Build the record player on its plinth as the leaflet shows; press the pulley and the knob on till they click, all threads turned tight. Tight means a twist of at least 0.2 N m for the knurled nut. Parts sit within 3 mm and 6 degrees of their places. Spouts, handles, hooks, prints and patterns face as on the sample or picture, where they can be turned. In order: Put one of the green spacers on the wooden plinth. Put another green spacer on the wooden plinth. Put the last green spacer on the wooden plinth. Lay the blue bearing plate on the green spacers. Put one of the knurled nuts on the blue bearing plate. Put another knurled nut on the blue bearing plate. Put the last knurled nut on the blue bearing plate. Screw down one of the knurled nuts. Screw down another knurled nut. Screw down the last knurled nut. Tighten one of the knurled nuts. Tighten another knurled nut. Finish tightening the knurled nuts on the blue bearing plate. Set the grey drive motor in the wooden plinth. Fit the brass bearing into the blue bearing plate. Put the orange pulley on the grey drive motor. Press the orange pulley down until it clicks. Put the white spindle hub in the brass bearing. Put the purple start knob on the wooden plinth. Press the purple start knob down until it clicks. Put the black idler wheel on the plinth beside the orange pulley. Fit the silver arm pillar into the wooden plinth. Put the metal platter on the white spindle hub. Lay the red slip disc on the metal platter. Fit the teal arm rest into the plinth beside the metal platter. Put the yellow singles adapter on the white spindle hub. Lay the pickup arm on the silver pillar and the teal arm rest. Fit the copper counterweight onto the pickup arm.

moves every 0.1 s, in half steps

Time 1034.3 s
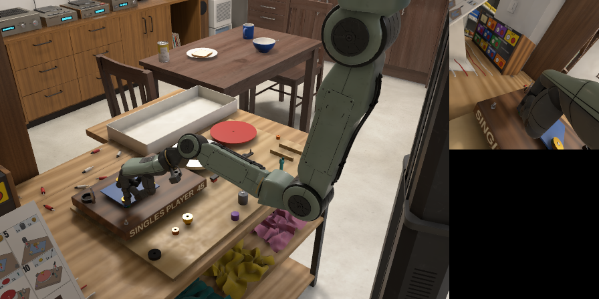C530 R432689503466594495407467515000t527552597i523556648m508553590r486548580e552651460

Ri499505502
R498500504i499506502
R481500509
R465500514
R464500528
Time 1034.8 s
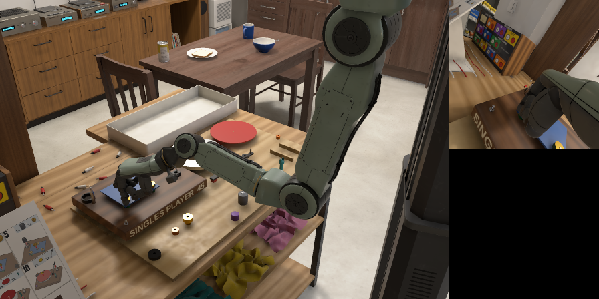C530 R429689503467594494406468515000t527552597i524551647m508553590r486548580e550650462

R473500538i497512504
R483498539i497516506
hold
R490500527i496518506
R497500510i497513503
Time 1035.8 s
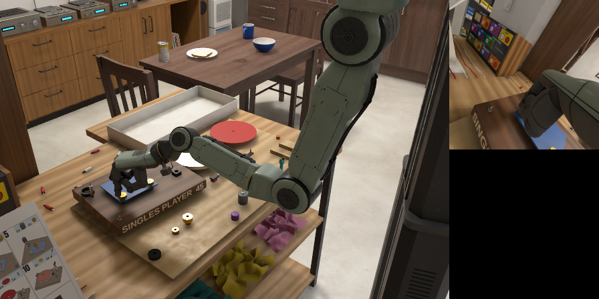C530 R426686510466594495407467517000t528553597i522564651m508553590r486548580e546649465

R483488577500512500500i501495499
R480498585500514500500i501496499
R483500573500512500500
R490500551502508500500
R498498526502504500500
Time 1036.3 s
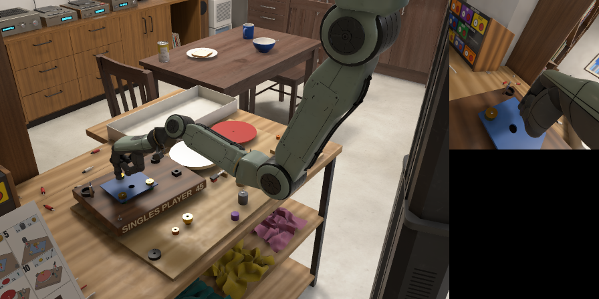C530 R421684529466594499409467526000t528553597i523558649m508553590r486548580e537646474

hold
hold
hold
R498512500
R498522502
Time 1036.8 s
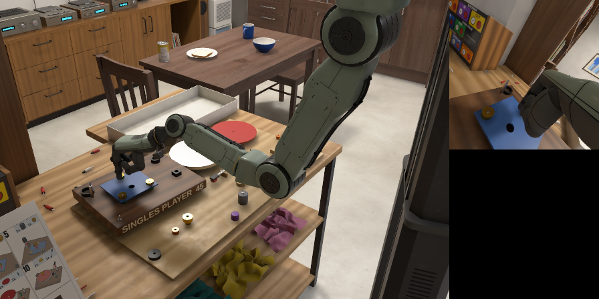C530 R421685530466594499409467527000t528553597i523558649m508553590r486548580e537645474

R496522502
R490516505
R479510513
R474502522
R482500533
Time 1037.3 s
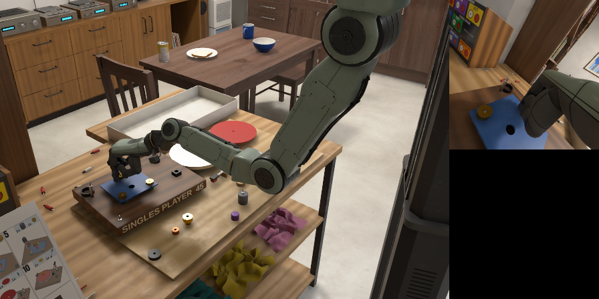C530 R417689532466594499409467526000t528553597i523558649m508553590r486548580e533643477

R493498540
R511498539
R528500532i500498499
R537500513i500496499
R539500493i500496499
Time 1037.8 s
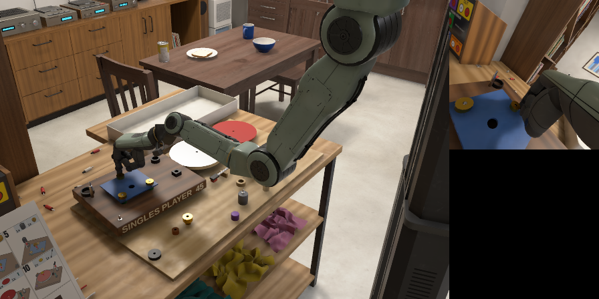C530 R420689541466594499409467527000t528553597i523561650m508553590r486548580e533642481

R528500474i500498499
R513500461i501494498
R491502457i500495498
R471502460i500499500
R461502481i500499500
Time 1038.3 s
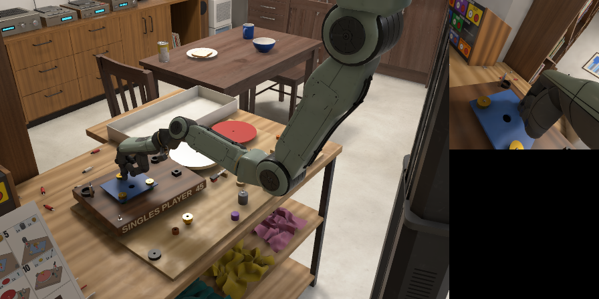C530 R422689533466594499409467527000t527552597i524552647m508553590r486548580e537645475

R458500503
R470500528i499503501
R487498541i499502501
R509498543i499502501
R530498536500502500500i499501500
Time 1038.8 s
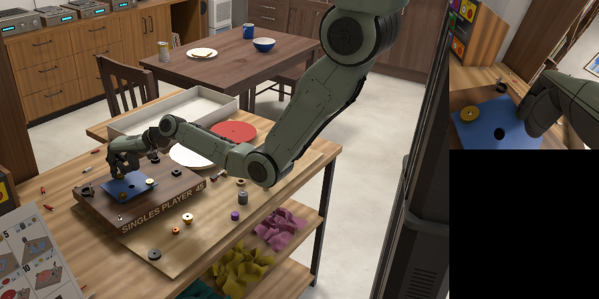C530 R416689538466594499409467526000t528553597i523559650m508553590r486548580e531641481

R541498517
R540500495i500498499
R528500472
R511500461
R489502459
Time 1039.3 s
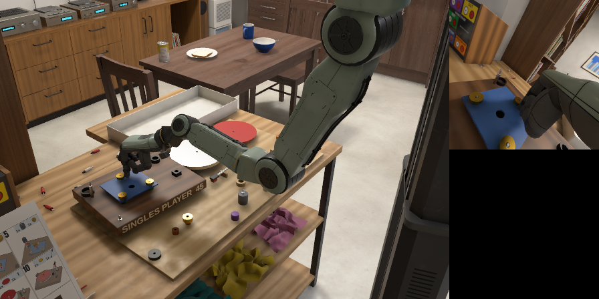C530 R425689537466594500410467528000t527552597i524555648m508553590r486548580e537645477

R472502466500498500500i499502501
R461500485
R459500507i499504501
R470500528i499506502
R485498541i499506502
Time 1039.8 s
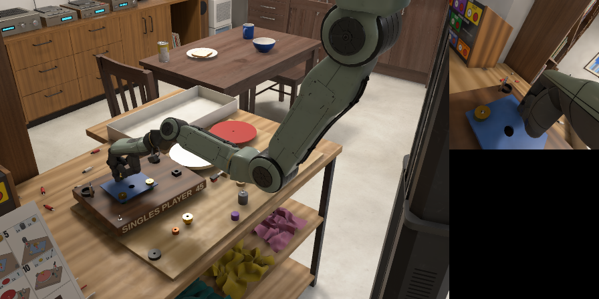C530 R416689533466594498409468526000t528553597i524551646m508553590r486548580e532643478

R507496547i498507503
R529498540i499503501
R539500519i500498499
R537498493i500499500
R524500472
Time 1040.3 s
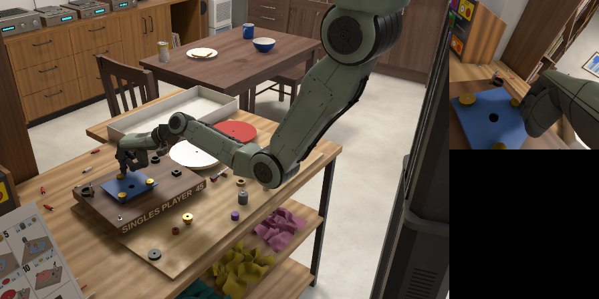C530 R423689540466594499409467527000t528553597i523558649m508553590r486548580e535643479

R509500463
R489500459i499500500
R469502458i499502501
R459502481
R458500505
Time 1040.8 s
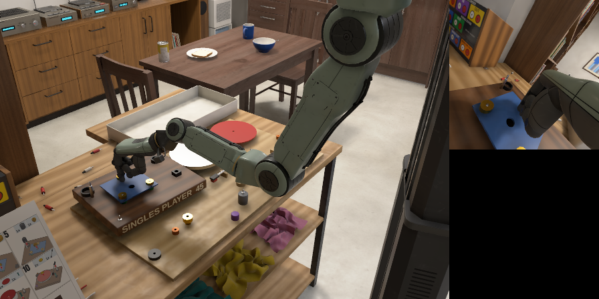C530 R420689531466594499409467527000t528553597i524553647m508553590r486548580e535644476

R470500530i499505502
R485498543
R507498543i499504501
R528498534i499502500
R537498515i499500500
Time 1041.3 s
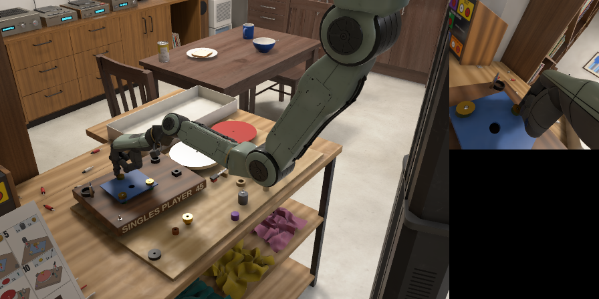C530 R418689540466594499409467527000t528553597i523561650m508553590r486548580e532642481

R537500493i499500500
R526502472i500499500
R511500463
R489500459i500497499
R469502456i500498499
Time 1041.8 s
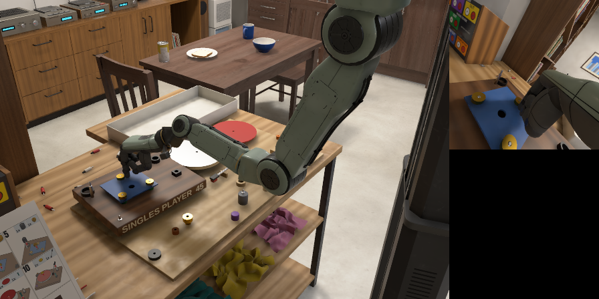C530 R424689535466594499410467527000t528553597i524555648m508553590r486548580e537645476

R458502477
R456500503
R470500530
R485500541i499506502
R496498534i499506502
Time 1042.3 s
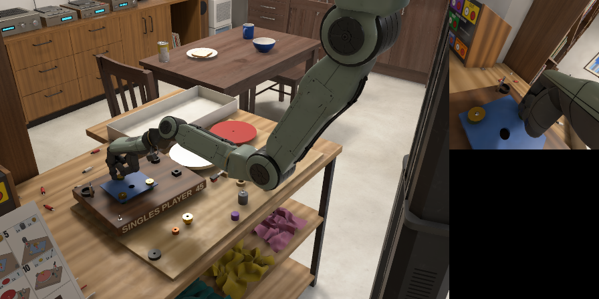C530 R415689536466594499409467526000t528553597i523560649m508553590r486548580e531642479

Ri499505502
Ri500498500
hold
R498500498i501495499
hold
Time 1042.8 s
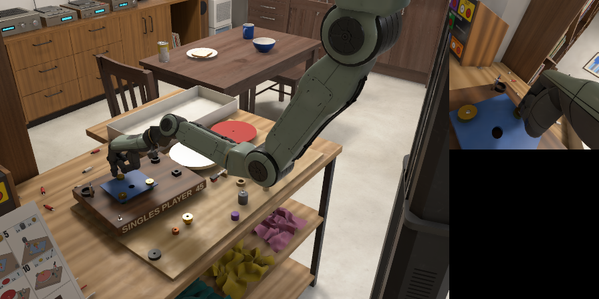C530 R416689538466594499409467527000t528553597i523560650m508553590r486548580e530641480

Ri501497499
R500500498
Ri500498499
hold
R500502498
Ri500499500
R508500505
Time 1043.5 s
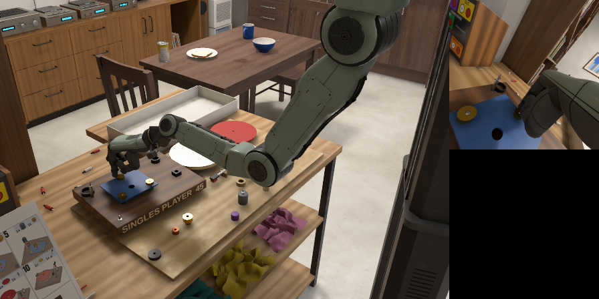C530 R415689538466594499409467527000t527553597i523558649m508553590r486548580e530641480

R521500516
R531500516i500497499
R538500503
R535500492i501494498
Ri501493498
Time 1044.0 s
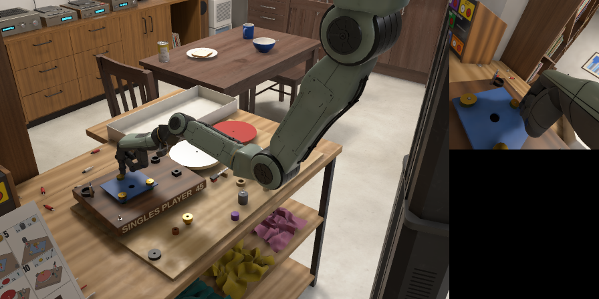C530 R423689540466594499410467527000t528553597i523560650m508553590r486548580e535643479

Ri501493498
hold
hold
hold
R503500480
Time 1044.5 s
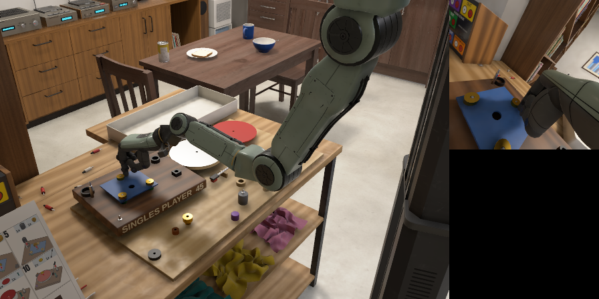C530 R423689539466594499409467527000t528553597i524555648m508553590r486548580e535644479

R505500464
R489502457
R476502466i500501501
R481500483i499504501
R492500497i499504502
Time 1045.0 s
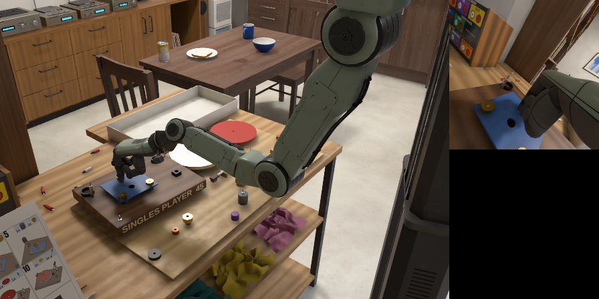C530 R421689531466594499409467527000t527552597i523556648m508553590r486548580e536645475

Ri500502501
hold
R498500502
R483500507
R471500514i499502501
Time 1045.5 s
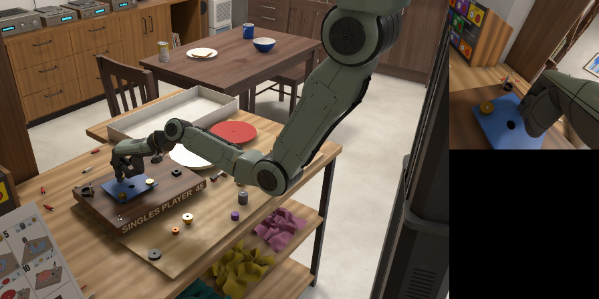C530 R419689532466594499409467527000t528553597i524554648m508553590r486548580e535644476

R474500528
R483498537i498506502
R494498532i499505502
R503498518
Ri500499500
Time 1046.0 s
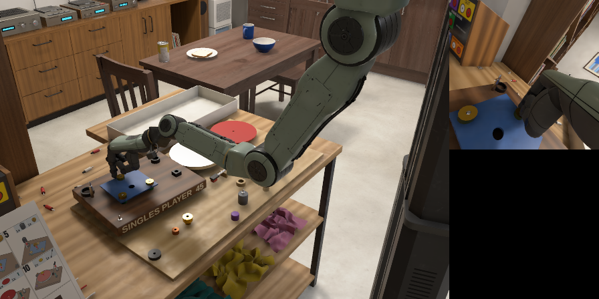C530 R415689538466594499409467527000t528553597i523560650m508553590r486548580e530641480

hold
hold
Ri500497499
R508500507
R521500518
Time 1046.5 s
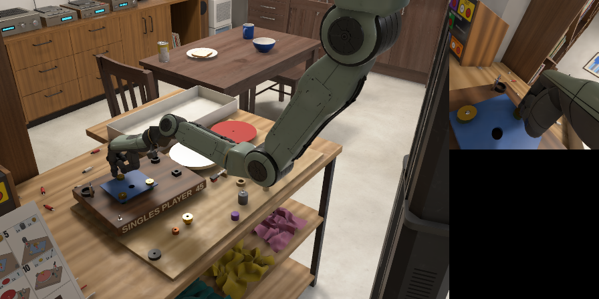C530 R416689538466594499409467527000t528553597i523559650m508553590r486548580e530641481

R531500514i501497499
R538500501i501496499
R533502492
R517504489i501494498
hold
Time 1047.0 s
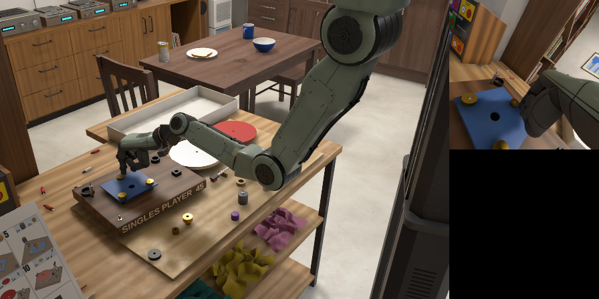C530 R423689540465594500410467527000t528553597i523560650m508553590r486548580e535643479

R500504494i501494498
Ri500496499
R501502488i500497499
R506500470i500498499
R499500458
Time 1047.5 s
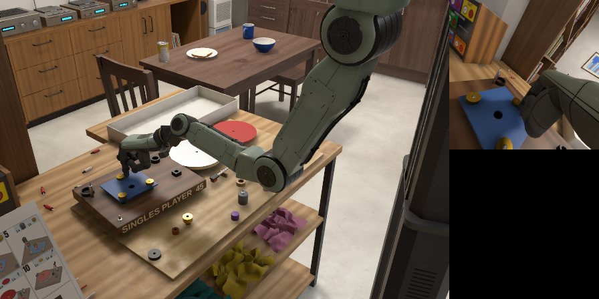C530 R424689538466594500410467527000t527552597i524555648m508553590r486548580e537644477

R481500455i500499500
R473502462i500499500
R476502468
R480502469i499504501
Ri499503501
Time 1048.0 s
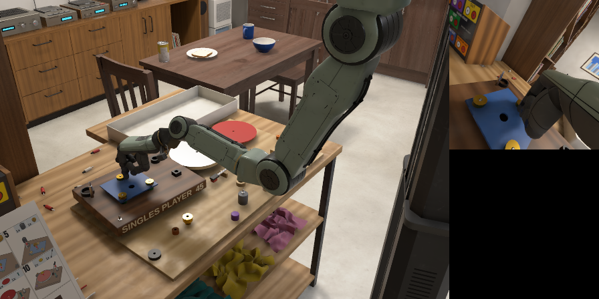C530 R423689535466594500410467528000t527551597i524552647m508553590r486548580e537645476

R482502473i499506502
R491502489i499507502
R505500508i499504501
R520498524
R526488528500502500500i499503501
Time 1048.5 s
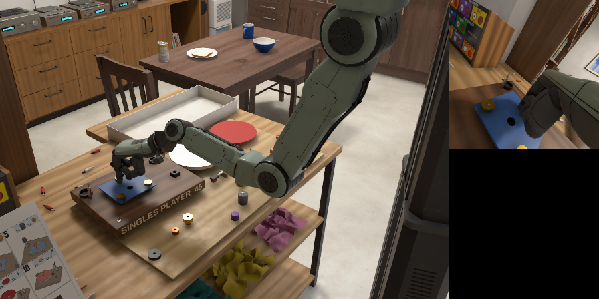C530 R421689530466594498409467526000t527552597i524558649m508553590r486548580e537645475

R524468530i499502501
R520452531
R511454513i499500500
R502472498i500499500
R495488490i500498499
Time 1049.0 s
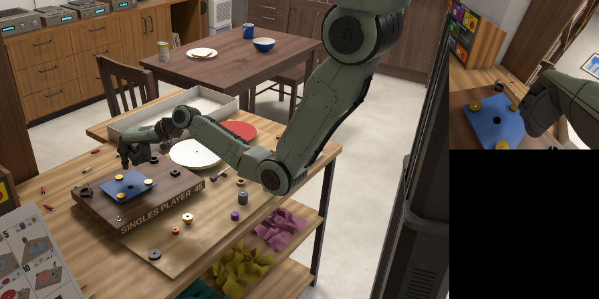C530 R425680535466594499410467528000t528553597i523559649m508553590r486548580e538645476

hold
R498500498
hold
Rt500500502i500504501
R500500500t498498521i497520505
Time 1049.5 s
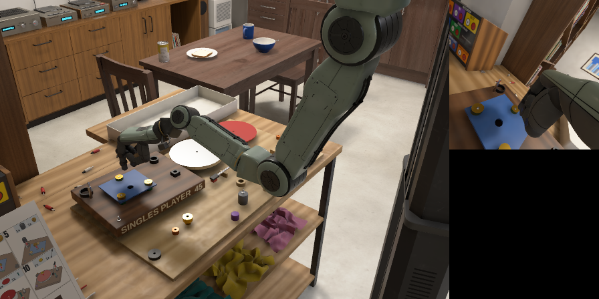C530 R425680534466594499409467527000t528553597i523558649m508553590r486548580e538645475

Rt495478545i496544505
Rt494451547i497555499
Rt494440527i499545495
Rt497458507
Rt499480498
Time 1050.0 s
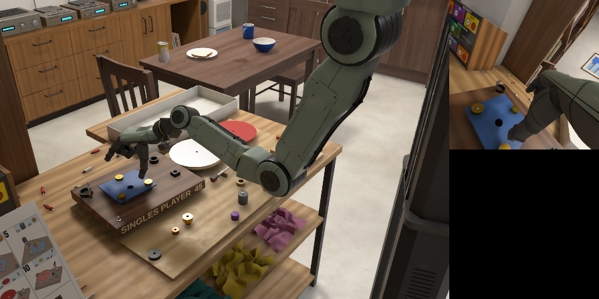C530 R425680534466594499409467527074t520494649i519623649m508553590r486548580e538645475

Rt500493498
hold
hold
hold
hold
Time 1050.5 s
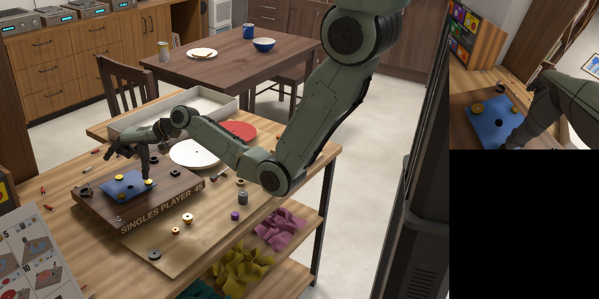C530 R425680534466594499409467527082t520487647i519625648m508553590r486548580e538645475

R500476500t500507501i500493501
R500450500t500511502i500489502
R500434500t500513501i500488501
R498432500500496498500t500512500i500489500
R492446499501482492500t500510500i500490500
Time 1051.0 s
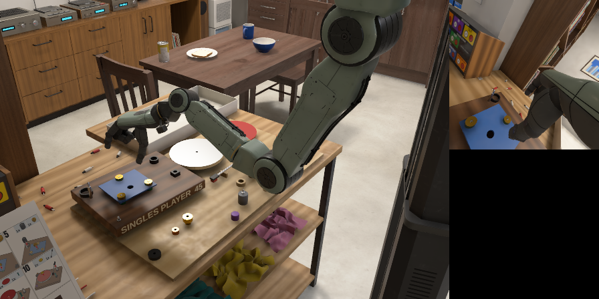C530 R424665534467594499408468524057t520504649i519608650m508553590r486548580e536644477

R484470501501468482500t500509499i500490497
R478496502504460478500t500509495i500490492
R476518500506456476500t501511488i501490487
R476544498506458478500t501510483i502491484
R478562496507460480500t502508485i503491489
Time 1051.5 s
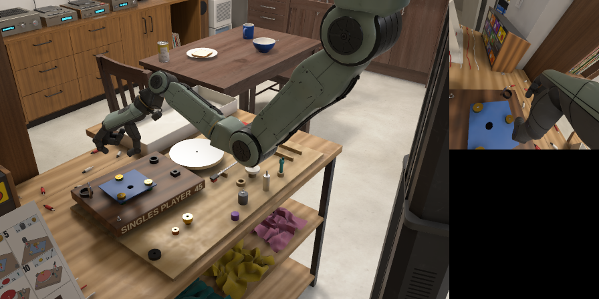C530 R419670534489599495402488486031t521521634i521590633m508553590r486548580e521633490

R482574495509466483500t502507492i502491495
R484578497509472487500t501505497i501497499
R490570497507478490500t500504499i500496499
R494552498505484492500t500506500i500497500
R496528500504492496500t500499500i501496499m500500499r500501499
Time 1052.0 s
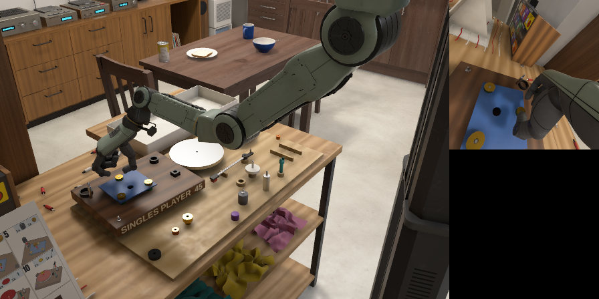C530 R417688533501600500407500463019t522529629i523582630m508553590r486548580e510624496

R498508500t500499500i500499500m501500500
Rt500501500i500499500m500500501
Rt500500499m500500501
Rt500503499i500497499m500500498r500500499
Rt500502500i500500501m500500499r500500501
Rt500501500i500499500
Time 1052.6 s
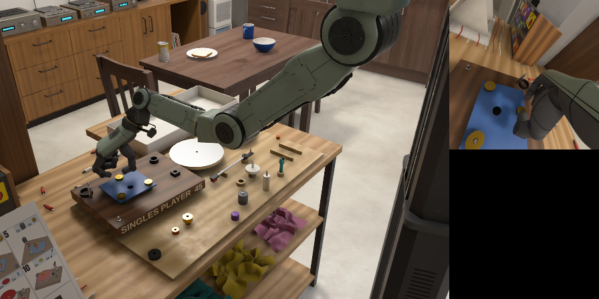C530 R416689533500600500407500463017t522530628i523580630m508552589r486549579e510624496

Rt500501501i500502501m500500501
Rt500501500i500501500
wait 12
R502500502
hold
hold
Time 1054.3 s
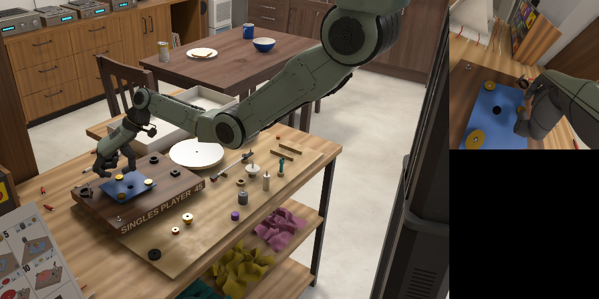C530 R417689533500600500407500464016t522531628i523581631m508552589r486549580e510624496

hold
R502512506t500502500i500497500
R505524512t500505500i501495500
R503520508i501495500
R500512504i501495500
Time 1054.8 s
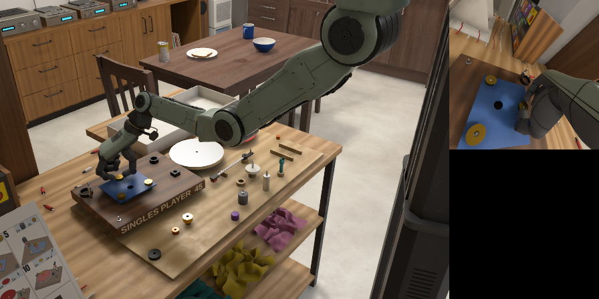C530 R417692535500600500407500463010t522535628i524576631m508552589r486549580e510622497

R500506500t499500500i500495500
Rt500497500i500498500
Rt500501499i500497498m500500499r500500498
Rm500500498r500500497
Rt500504500i500497499m500500497
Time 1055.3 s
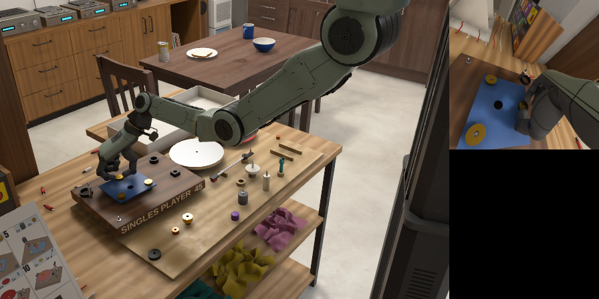C530 R417693535500600500407500463009t523535628i524574630m508553588r486549578e509622497

Rr500500498
R500504500498504500500m500500498
R500504500498520500500
R502504500500540500500r500500499
R502504500502550500500
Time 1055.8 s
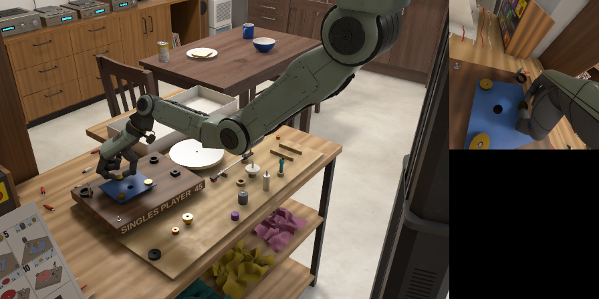C530 R417692535500600500401500483008t521536628i524574630m508553586r486549576e513627494

R502506498500550500500
R502506498500550500500
R502506498500550500500
R502504498500550500500t502503499i501496499
R502504498500550500500
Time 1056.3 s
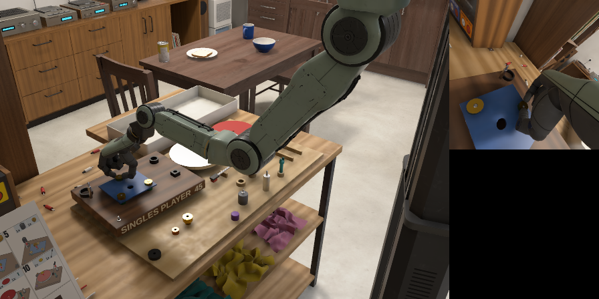C530 R418692536500600499405500530008t521536628i524574631m508553586r486549576e519635484

R502504498502550500500
R502506498502552500500t503504498i500495498m500500498r500500499
R500506496500552498500
R500506494500550498500
R498506494500550500500
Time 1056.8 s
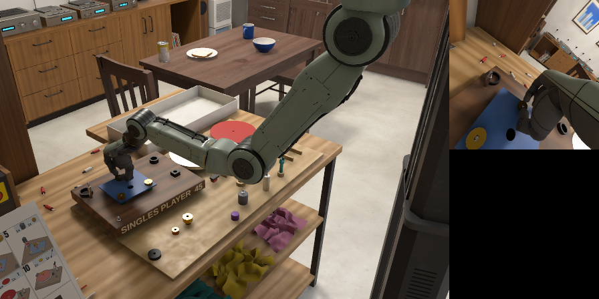C530 R418692536499600499429500571007t520536628i524574630m508553584r486549575e519637477

R498506496502548500500t504502499i501497499r500500499
R498506496502530498500
Rt503503498i500495498
hold
Rt502504498i501494498
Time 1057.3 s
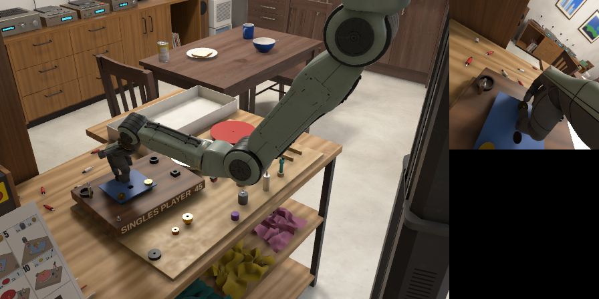C530 R418692535500600500443500582007t522537628i524574630m508552584r486549574e517637475

R500504498500504500500
R500506498500522500500t502506498i501493498m500500499r500501499
R500506496498542500500
R498506496498550498500t503507497i501491496m500500498
R500506496500550498500
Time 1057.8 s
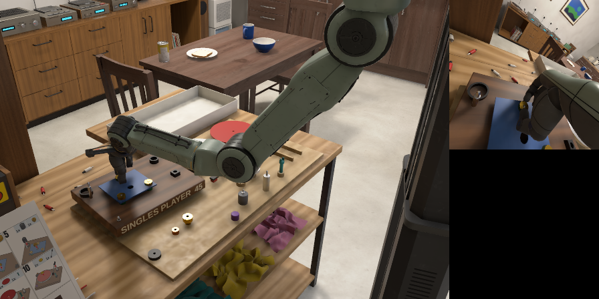C530 R418692535499600500470500595008t519537628i524574631m508553582r486550573e512634475

R500506496500552498500t506508496i502490495r500500499
R500506496500548498500
R498506496500530498500t507510495m500500499r500500499
hold
Rt506511495i501489496m500501498r500500499
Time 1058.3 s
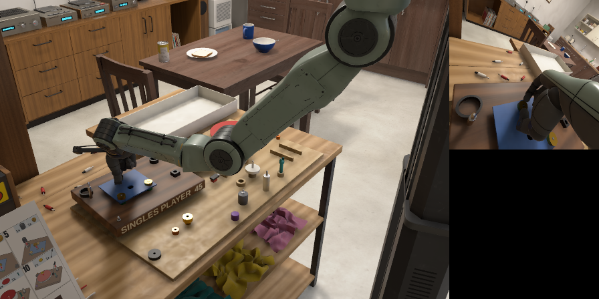C530 R419692535500600500497500600007t520537628i524574630m508553581r486550572e505629475

R496506498500502500500
hold
Rt506512494i502488495m500500499r500501499
Rt505510496i502490497
R496506498t502503499i501497499r500500499
R496504498t500499500i500501500m500500501r500499501
hold
